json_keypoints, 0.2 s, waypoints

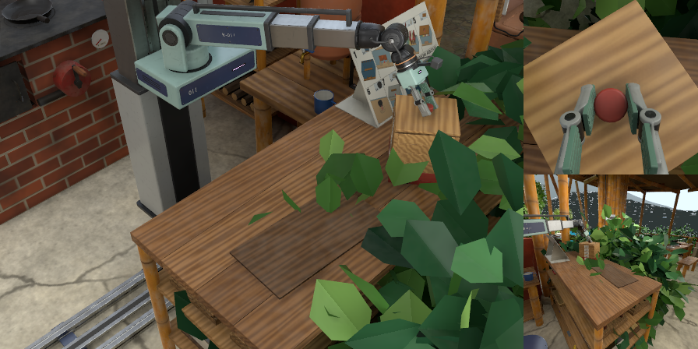R 801 293 1043, 59 5 -80, 11 -99 1, 30. Base. Camera 1552 -1043 2082, -56 50 -66, 69 72 -4
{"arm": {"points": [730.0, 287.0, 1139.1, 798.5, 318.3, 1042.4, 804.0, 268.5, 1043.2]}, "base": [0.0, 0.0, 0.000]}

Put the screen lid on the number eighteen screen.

{"arm": {"points": [728.2, 282.6, 1135.3, 797.5, 310.7, 1039.4, 801.9, 270.6, 1039.3]}, "base": [0.0, -0.1, 0.000]}
